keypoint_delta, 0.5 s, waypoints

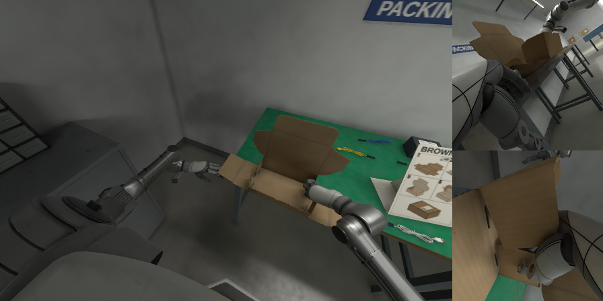R 374 614 390, 30 55 78, -93 -3 38, 0, tips 17 41 134, 24 54 136, 7 54 135, -11 53 131. L -61 720 510, 67 74 -7, -74 67 8, 74, tips 11 -5 134, 25 -96 135, 6 -96 136, -11 -97 132. Base. Head 27 45. Camera 1471, 0 71 71, 100 0 0

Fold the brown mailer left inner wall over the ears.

R500501500499501500499501500t501534483i495478489m499493497r500496498 L501498499497504501504498500t500500500i500500500m500499499r500500500 B500500500
